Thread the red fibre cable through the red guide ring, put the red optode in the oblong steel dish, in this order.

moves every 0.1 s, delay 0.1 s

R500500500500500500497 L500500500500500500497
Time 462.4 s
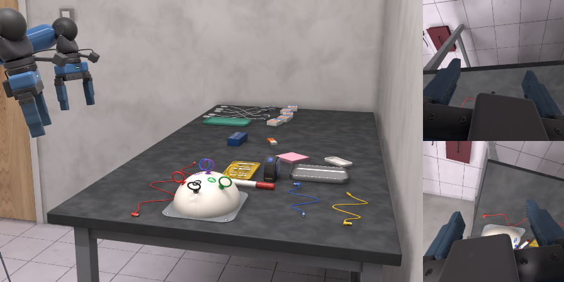C514 R407563526522597505483499599094e324528555 L401569633513599493554499584094e315527648

R502499502499494499500 L500499502501503499500
R505498506497485499491 L500496504502509498493
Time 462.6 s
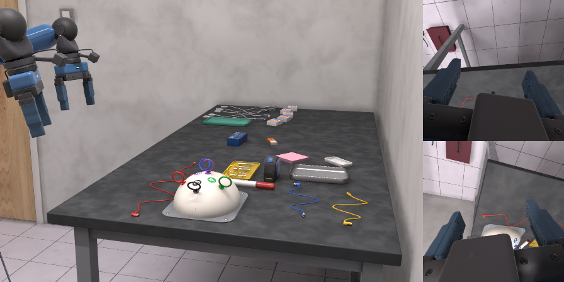C514 R407563526522597505483499599094e324528555 L401569633513599493554499584094e315527648

R510497510494475498500 L501494507503514497500
R514496514492466496494 L502494509504517497495
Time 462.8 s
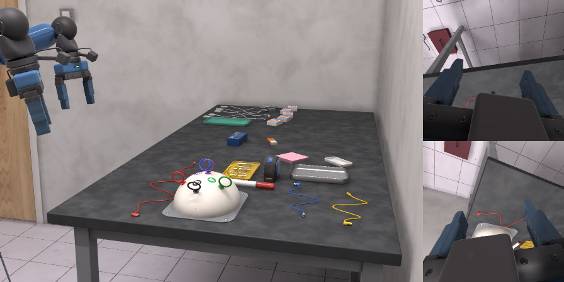C514 R409563528522597505468502595085e325529554 L401568634515599494562496579087e315527648

R515495516490461495500 L502493510505520496500
R515495517488459494494 L502491511505523494494
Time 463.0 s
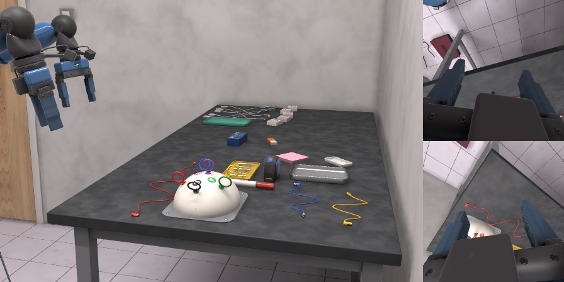C514 R412562531524597505443510582079e326529553 L401566636517598495572492569082e314527649

R514494519486458494500 L502490512506525493500
R512494520486458494493 L502490513508526493494
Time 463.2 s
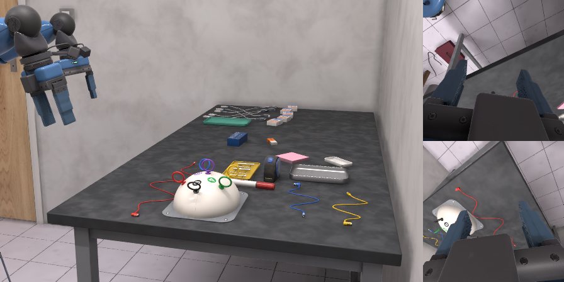C514 R415561534526596504426517565073e326529552 L402565638520598495580487558076e313527649

R509494520485459494500 L502490513509526493500
R506494521484459494494 L503490513509526494494
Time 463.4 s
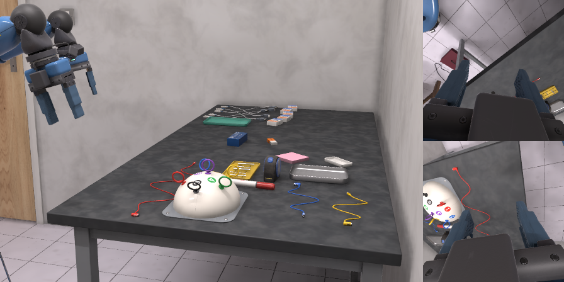C514 R418559540530595502408529528066e326529552 L402562642525597497591477535070e311527650

R504494522485459495500 L503490513509525494500
R503494522485459497494 L502490512509525494495
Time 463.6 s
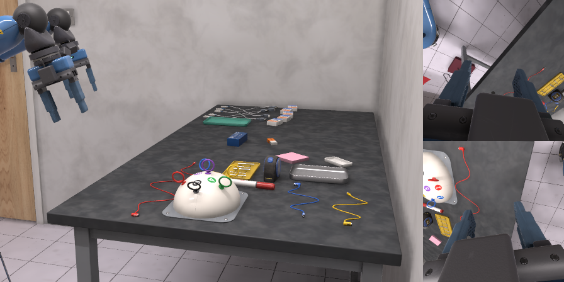C514 R419558543533594500406533503060e324529551 L403560644528596498594473520064e310528650

R502494523485459498500 L502490513510526496500
R500494524486458498494 L502490513511526498494
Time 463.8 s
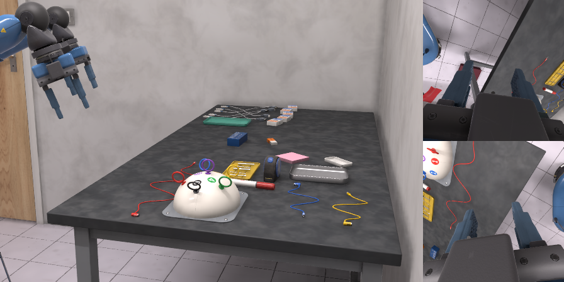C514 R420557549536593500414533461054e323529551 L403558647533594499594467494059e308528651

R499494524487458499500 L502490513511526499500
R498494524487458499493 L502490513511526499494
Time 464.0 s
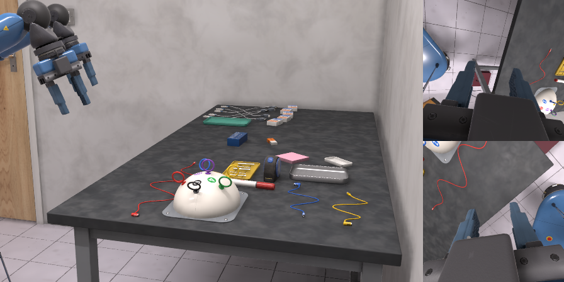C514 R420555555537593501431528433048e323528550 L404555650534594500590467473053e309528651

R498494524487458499500 L502490513511526500500
R497494524487457498494 L501490513511526500494
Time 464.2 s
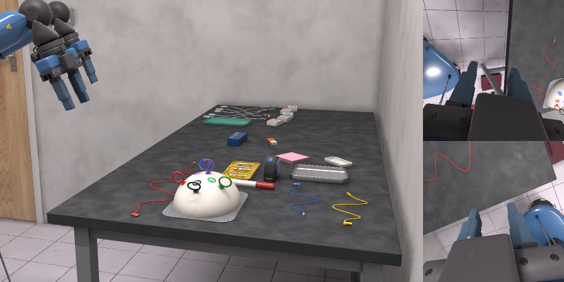C514 R420554559537593503450522416041e324529549 L404554653535594500585469458047e309528651

R496494524487458498500 L501490513511526500500
R495494524487458498495 L501490513512526500497
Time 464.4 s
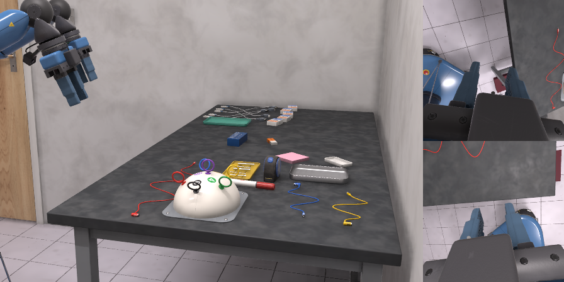C514 R419553565536593506488511401035e324529549 L405551656535594501571474435041e310528652

R496494524487458497500 L501490513512525500500
R496494524487458497500 L502490513511525500500
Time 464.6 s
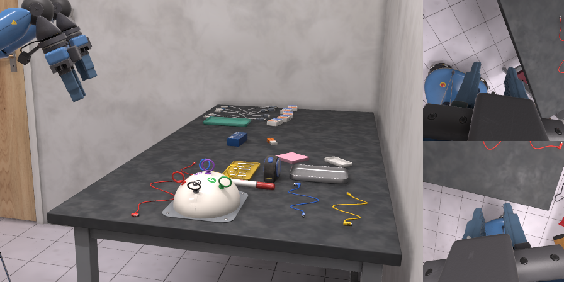C514 R418551571536593508520501402030e325529549 L405549659536593503557481420038e311527652

R496494524488458496500 L502490513511526501500
R496494524488457496500 L501490513512526501500
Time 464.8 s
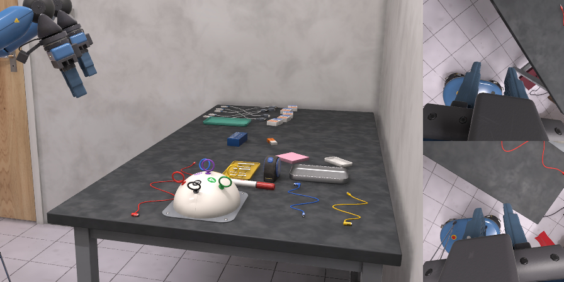C514 R417550576535593510550490414030e327529548 L405547662536593504540488409038e312527653

R496494524488457496500 L501490513512525501500
R495494524489458495500 L501490513511525501500
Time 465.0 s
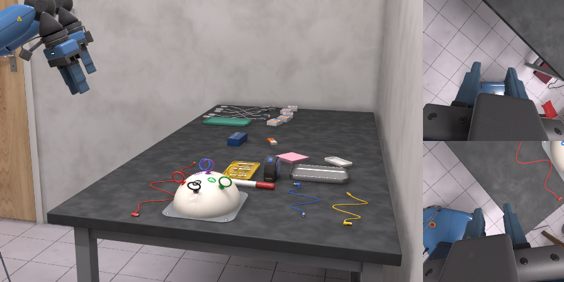C514 R416549582535593513575481436030e328529549 L406545665537593505521497402038e313527653

R495495524489458494500 L501490513511526502500
R496494524489457494500 L501491513512525502500
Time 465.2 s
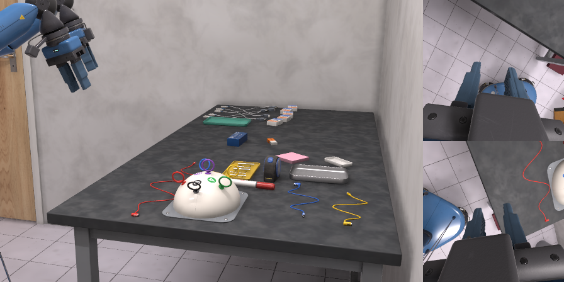C514 R415548586534593515587475457030e330529549 L406543667537593505507503400038e315527654

R496494524489457493500 L501491512512524501500
R496495523489458492500 L502491512511524501500
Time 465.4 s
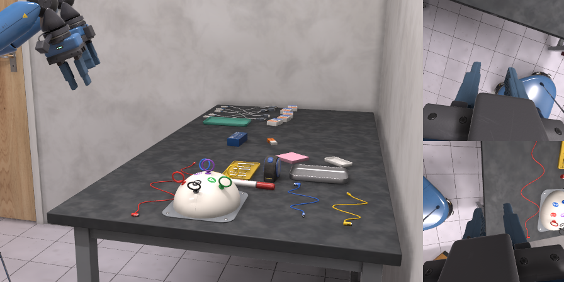C514 R414546592532593518594467498030e331529550 L406540671537593507483514403038e316526655

R496494523489459491500 L501491511510521501500
R496494523489460490500 L501493509509518501500
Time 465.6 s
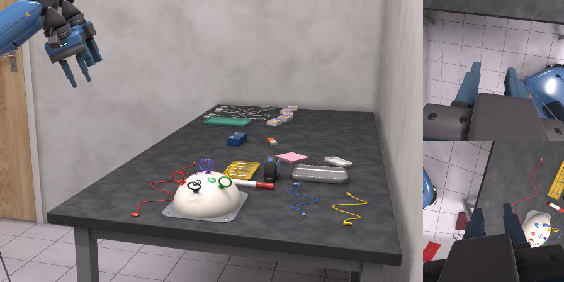C514 R414545597532592521588463531030e333529550 L407538673538592508466522409038e317526655

R496495521489464491500 L501494508507515500500
R497495517491470492500 L501494507506513500500
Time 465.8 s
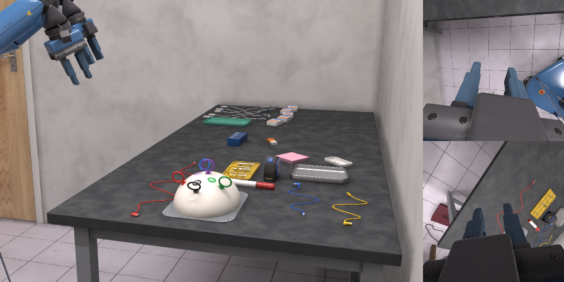C514 R413544602533592522571461558030e334529551 L407537675538592509454527415038e318526656

R498496513493477494500 L501495505505510500500
R498498509495484495500 L500496504504508500500
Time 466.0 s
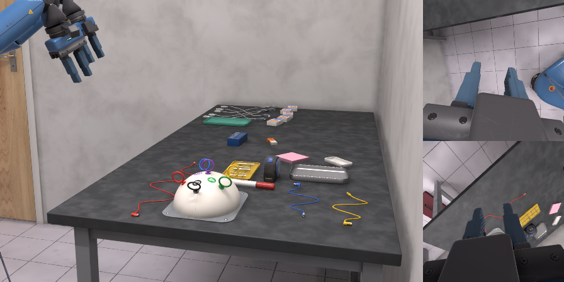C514 R412543606533592523555462574030e336529552 L407536677539592509446531421038e319526656

R499499505498490497500 L500498503503506500500
L500499501
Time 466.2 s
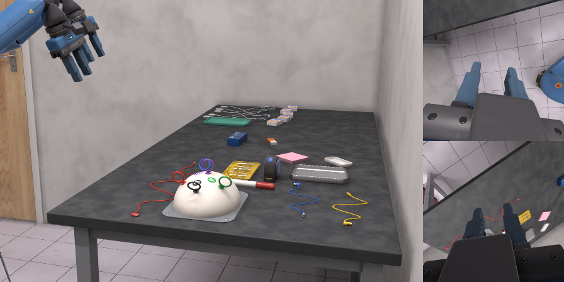C514 R412543608533591523546463581030e336529553 L407535678540591509442533425038e319526657

R500499500
hold
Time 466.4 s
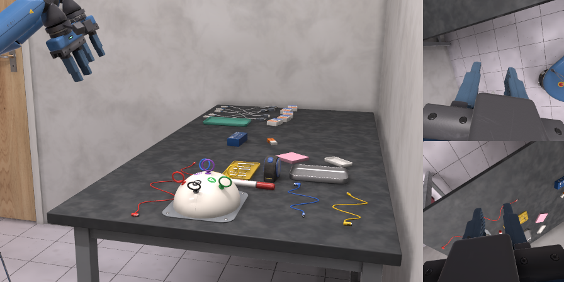C514 R412543608533591524544462581030e336529553 L407535678540591509441533426038e319526657

hold
B501501498
B504502492
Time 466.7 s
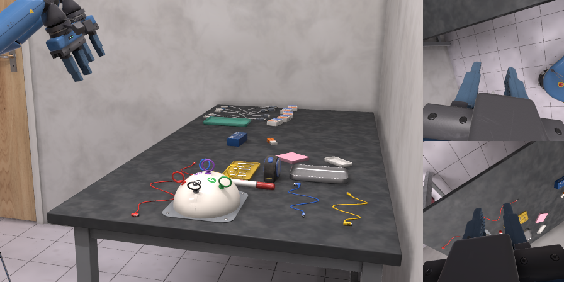C514 R412543608533591524544462581030e336529553 L407535678540591509441533426038e319526657

B508504485
B512506478
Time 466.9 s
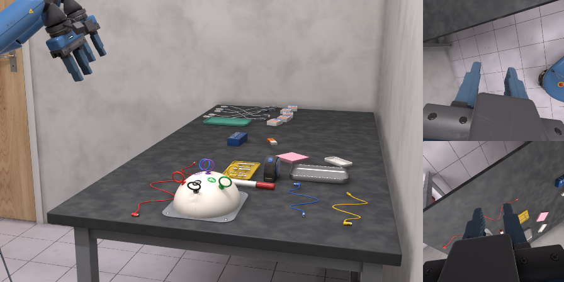C514 R412543607534591524545462581030e337529553 L408535677540591509440533427038e320526657

B516508471
B520510463
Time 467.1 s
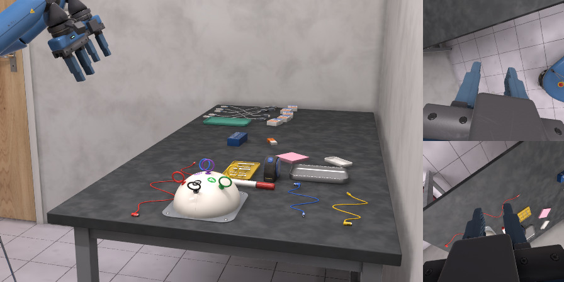C514 R415542605535591522549462579030e337529554 L414535674540591507437533430038e324526658

B523512457
B526513451
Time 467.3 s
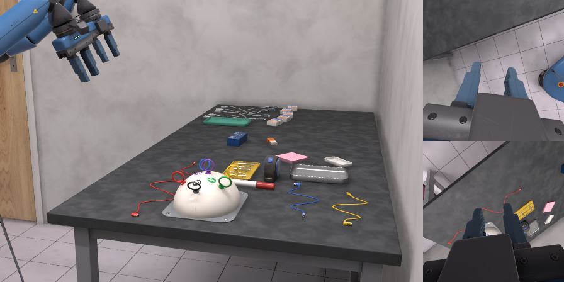C514 R419543601536591520553462576030e338529555 L423535671541591505433533433038e331526660

B529514445
B532515440
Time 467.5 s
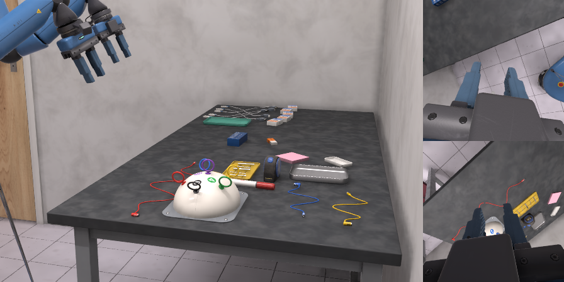C514 R423543598537591518558462572030e339529557 L430535668541591502429533437038e340526662

B535516437
B536517433
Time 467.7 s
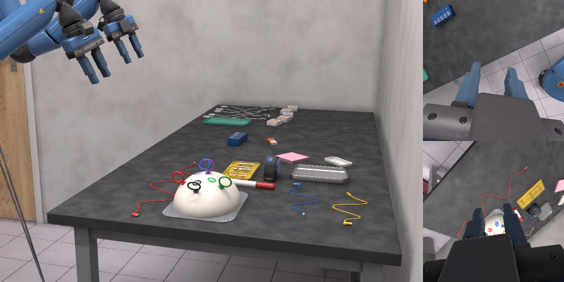C514 R428543592539591515564462567030e341529559 L441535661541591499424533444038e351526664

B538517430
B539518429
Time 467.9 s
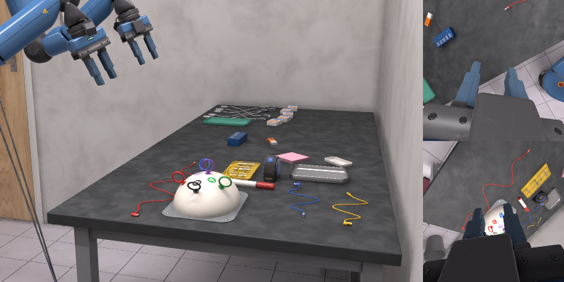C514 R433543585540591511571462560030e343529560 L454535652540591494419533452038e364526664

B539518427
B539518427
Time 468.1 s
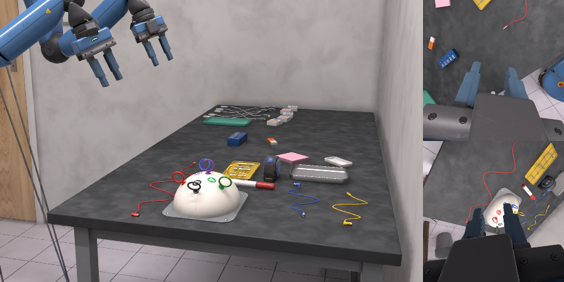C514 R438543577541591506577462552030e346529562 L466535641540591490414533461038e378526663

B539518428
B539518428
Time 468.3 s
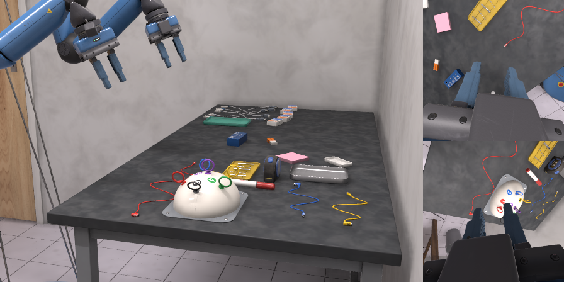C514 R443543565541591500583462541030e349529564 L479535625538591485409533474038e392526660

B538517430
B536517434
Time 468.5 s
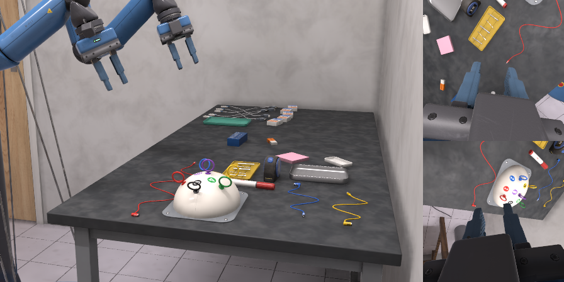C514 R445543558541591497586462533030e352529565 L486535614536591481407533482038e405525655

B533516437
B531515441
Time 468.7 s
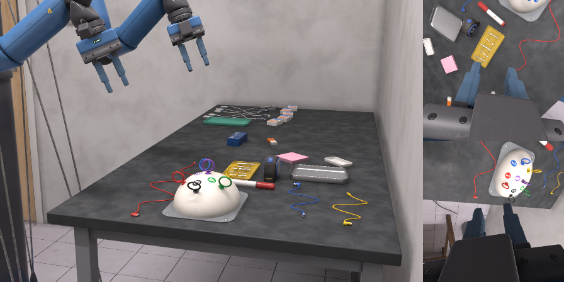C514 R447543547540591492590462522030e354529566 L495535598533591477406533494038e417525650

B529514446
B526513452
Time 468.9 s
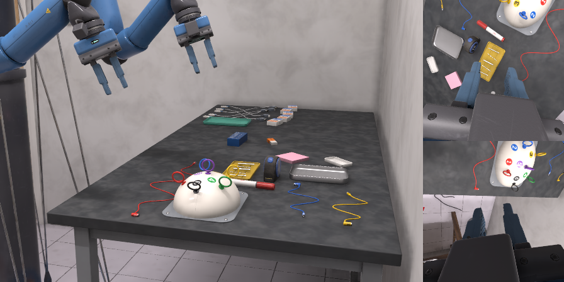C514 R447543540539591488592462514030e357529566 L500535586531591474406533502038e427525644

B523511458
B519509464
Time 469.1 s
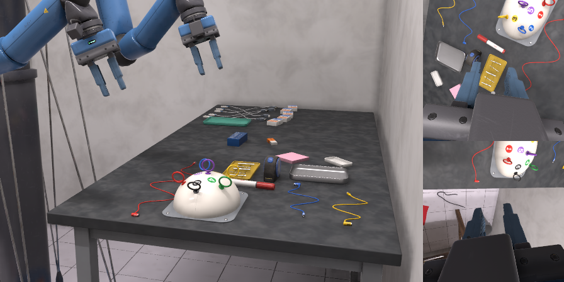C514 R447543533538591486592462507030e359529566 L503535575529591472406533509038e435525639

B515508471
B512506478
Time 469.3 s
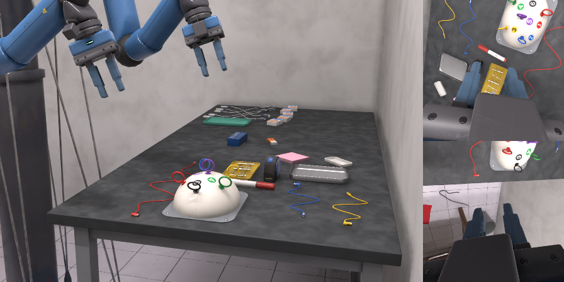C514 R447543529537591484593462503030e361529566 L505535568528591470407533514038e441525634

B508504485
B503502493
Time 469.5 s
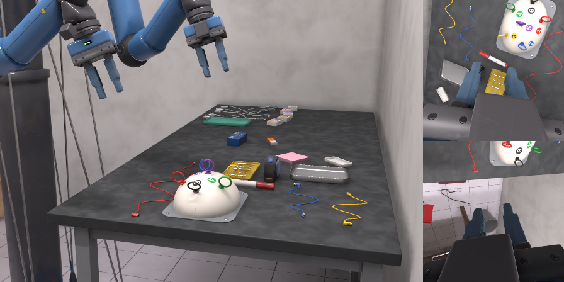C514 R447543526537591482593462500030e362529566 L505535563527591470407533517038e444525632

hold
hold
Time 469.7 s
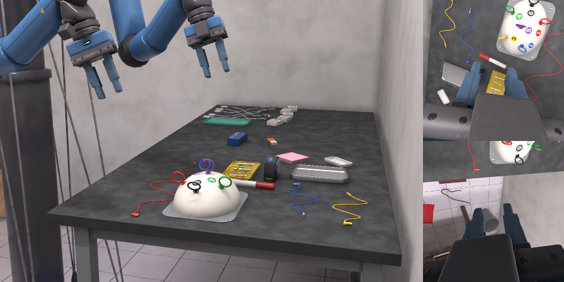C514 R446543525537591482593462499030e362529566 L506535562527591469407533517038e445525630

hold
hold
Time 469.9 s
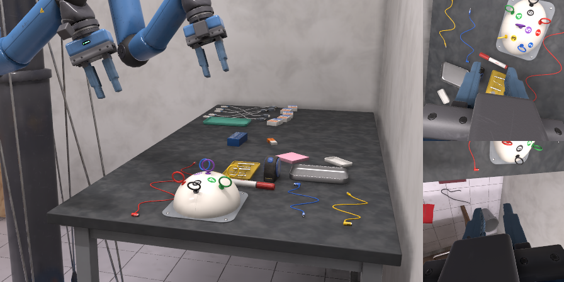C514 R446543526537591482593462499030e362529566 L505535563527591469407533517038e445526631

hold
hold
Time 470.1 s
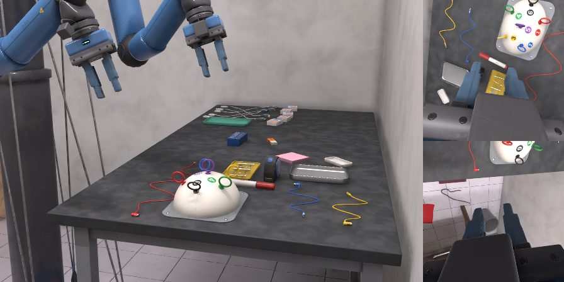C514 R446543526537591482593462499030e362529566 L505535563527591469407533517038e445526631

R500502500 L500502500
R499507500e500508500 L499507500e500508500
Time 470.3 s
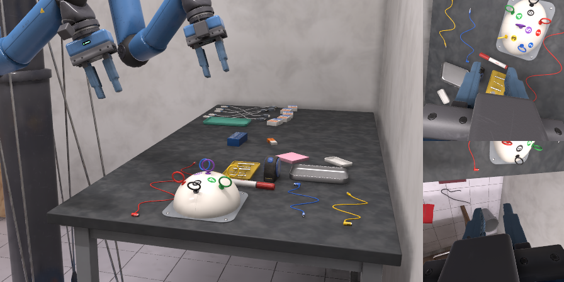C514 R446543525537591482593462499030e362529566 L505535562527591469407533517038e445526631

R499514501e501516500 L499514501e500516499
R500520501e500521500 L500519501e500521500
